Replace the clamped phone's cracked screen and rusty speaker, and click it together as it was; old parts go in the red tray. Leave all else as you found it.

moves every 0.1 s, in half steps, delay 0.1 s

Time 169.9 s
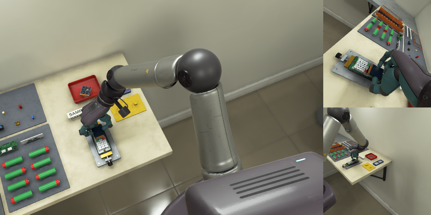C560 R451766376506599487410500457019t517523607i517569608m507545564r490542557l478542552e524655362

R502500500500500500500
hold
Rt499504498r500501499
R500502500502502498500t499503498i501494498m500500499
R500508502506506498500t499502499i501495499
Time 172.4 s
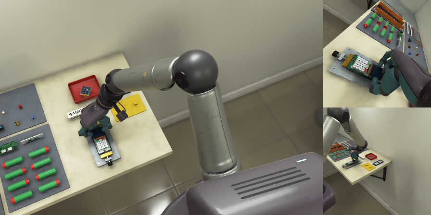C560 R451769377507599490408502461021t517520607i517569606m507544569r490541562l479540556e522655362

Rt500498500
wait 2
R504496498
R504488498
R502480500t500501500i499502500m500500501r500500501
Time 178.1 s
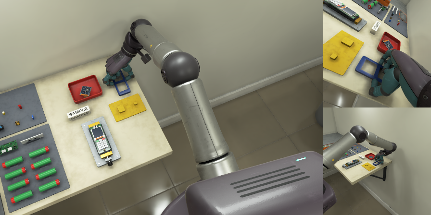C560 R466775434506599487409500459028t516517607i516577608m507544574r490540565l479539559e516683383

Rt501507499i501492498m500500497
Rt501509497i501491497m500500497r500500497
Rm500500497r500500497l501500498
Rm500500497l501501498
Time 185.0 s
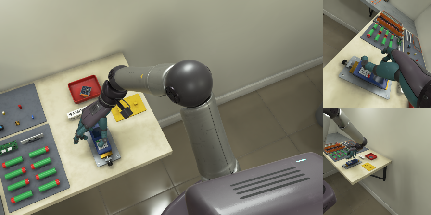C560 R453761372505599485410498457040t574577590i522635605m504630619r483606620l466574605e517649350

Rt486525483i505507494m501513491l491539489
Rt492506497i499493507m500493505r500512491l499510493
Rt496488509i492463524m499454521r501483511l500496503
Rt489472515i490430528m500413500r504429514l507466511
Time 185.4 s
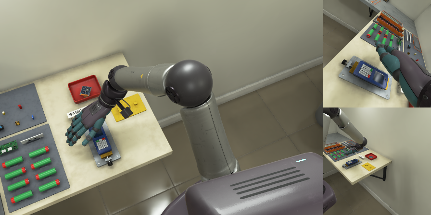C560 R453761372505599485410498457019t559599577i523631610m504635616r483639604l458614593e517649350

Rt478459510i494421516m501410469r507402481l516432494
Rt467457497m502440453r506423454l518432466
Rt475469493m502480467r504467452l507459460
Rt485482495i500493498r501495476l504489471
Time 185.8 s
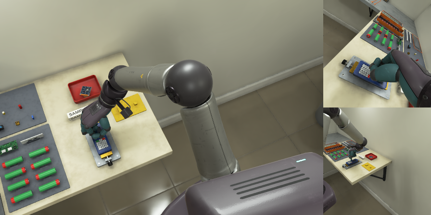C560 R453761372505599485410498457000t529552584i516554626m506544582r490540575l474539571e517649350

Rt494495497m500499497r500500492l504500490
Rt496497498i501495499m500500495r500500497l502500495
R504502498508500504500i500497500m500500495
R504504496516500505500
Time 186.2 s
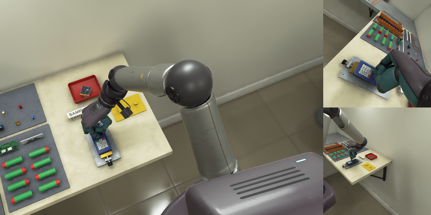C560 R453761372505599486410498457000t521545580i517550625m506544576r490540567l478539560e518649350

R504506496522500507500t500499500i500498499e519484485
R504506496524500509500
R504508498518500507500
R502508498
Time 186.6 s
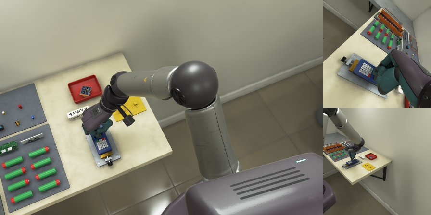C560 R453763372500600498410500457000t521544580i518546624m506544575r490540566l478539560e521647347

R502510498
R502512500i500502501
R504514500i500502501
R504518500
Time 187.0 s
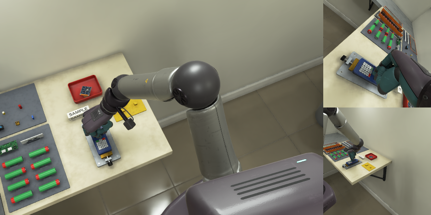C560 R453763372499600500410499457000t521544580i518545624m506544575r490540566l478539560e520647348

R504522500i499503501
R506524500i499504501
R506528500i499505502
R508532500i499505502
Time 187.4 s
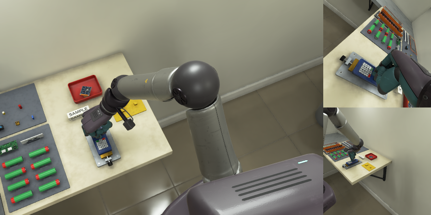C560 R452764372499600500410499457000t521543580i518543623m506544575r490540566l478539560e520647348

R508534500i498509503
R508536502
R510536501i498509503
Ri498510503
Ri498511504
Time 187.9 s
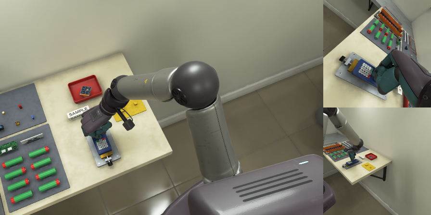C560 R452764372499600500410499457000t521544580i518542622m506544575r490540566l478539560e520648348

Ri497514505
Ri497515505
hold
R510532501
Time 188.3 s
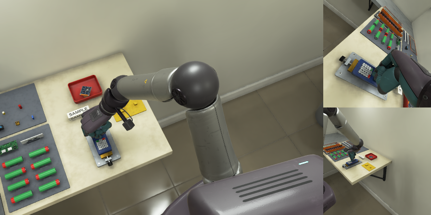C560 R452764372499600500410499457000t521544580i518542623m506544575r490540566l478539560e520648348

R510524501i497515504
R508514502i497515504
R506502500i497515504
R504478500
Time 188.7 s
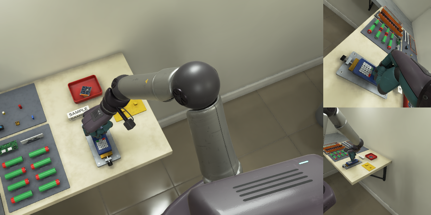C560 R453764372499600500410499457000t521544580i518545624m506544575r490540566l478539560e520647348

R500446502i497515504
R496428506i499506501
R493434512i501495499
R493456514i501491498
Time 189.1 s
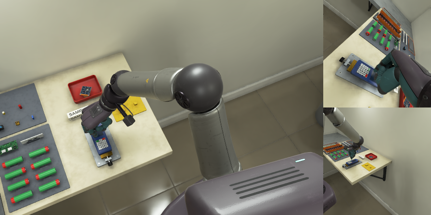C560 R453756373500600500410500457000t521544580i516556627m506544575r490540566l478539560e523644342

hold
hold
R502498500
hold
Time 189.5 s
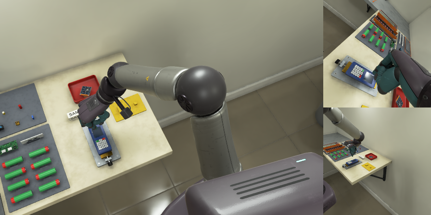C560 R451752375500600500410500457000t521544580i517547624m506544575r490540566l478539560e523644342

Ri500501500
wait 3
R504500500i500502501
hold
hold
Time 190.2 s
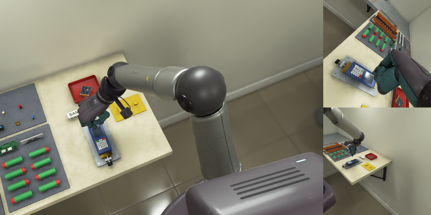C560 R452752375500600500410500457000t521544580i518546624m506544575r490540566l478539560e523644342

R502500500t500500502i499504501
Rt499498518i498517504m500501511r500499505l500500501
Rt496481538i500537504m498514534r499501525l501497514
Rt495458541i502545501m498537547r498528550l499510539
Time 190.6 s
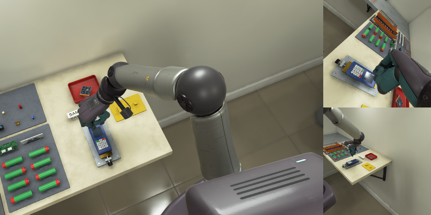C560 R452752375500600500410500457000t520542598i516563628m506544587r490538574l478538563e523644342

Rt495447525i504540497m498557538r498556550l494541547
Rt498462508i504528495m500545518r499560530l493563530
Rt499480499m500527503r500537508l496556506
Rt499492499m500513500r500519498l500526495
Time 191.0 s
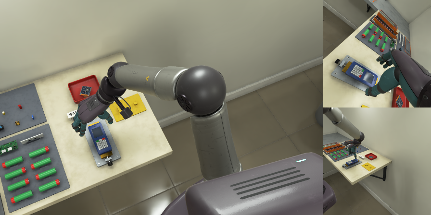C560 R451752375500600500410500457094t516491624i520602626m504599626r488597624l472593608e523644342

Rm500507500r499510498l500511494
hold
Rt500499500
hold
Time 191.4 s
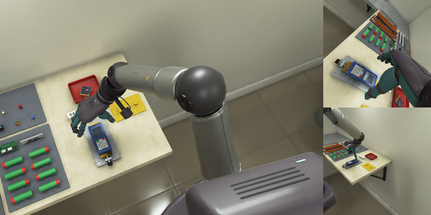C560 R452752375500600500410500457096t515488623i521604625m504606626r487607622l473601604e523644342

hold
hold
hold
hold
